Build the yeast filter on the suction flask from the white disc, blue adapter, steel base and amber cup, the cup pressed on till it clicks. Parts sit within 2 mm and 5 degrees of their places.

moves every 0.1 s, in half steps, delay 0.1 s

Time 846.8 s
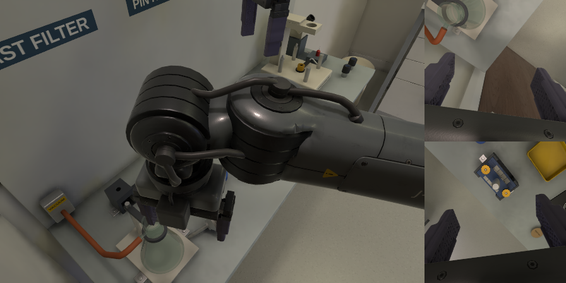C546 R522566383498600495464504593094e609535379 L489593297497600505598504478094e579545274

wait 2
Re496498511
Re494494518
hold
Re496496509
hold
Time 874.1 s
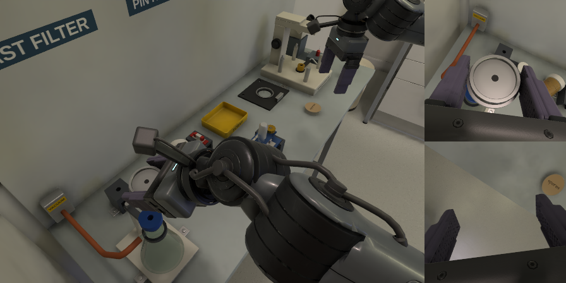C546 R578605406496600495491504599094e661573382 L468590314429559538542493590060e579568242

L488512495492508508500e499496494
hold
hold
hold
L502506500
L502512500
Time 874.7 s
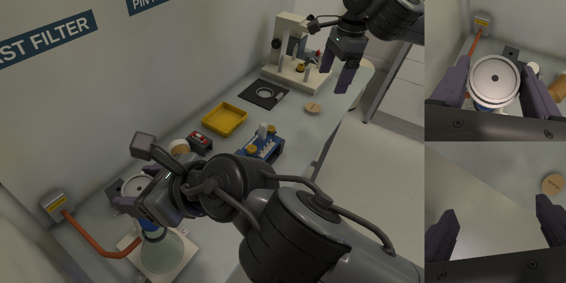C546 R578605406496600495491504599094e661573382 L466593313428557539547501588060e579567241

L500514500
L500512500
L500514500
L500518500
L500524500
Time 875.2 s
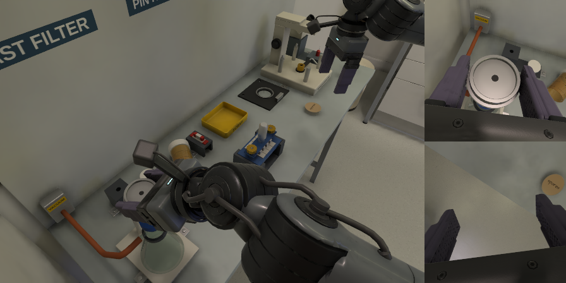C546 R578605406496600495491504599094e661573382 L467597313428557539547500588060e580567241

L500528500
L500532500
L500534500e509508510
L500530500
L502524500
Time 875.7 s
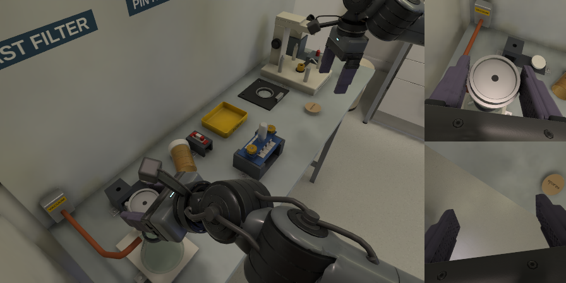C546 R578605406496600495491504599094e661573382 L466605313428557539547500588060e581569243

L500518498
L500512498
L500506500
hold
L500500500
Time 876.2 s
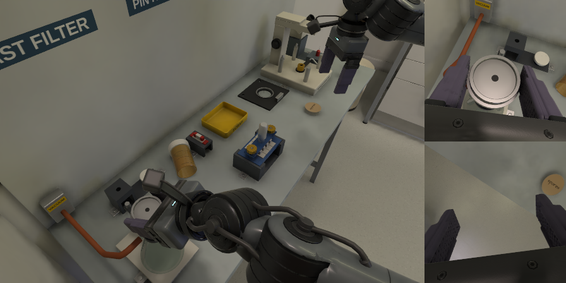C546 R578605406496600495491504599094e661573382 L466609313428557539547500588060e582569244

hold
hold
L500500500500500500524
hold
hold
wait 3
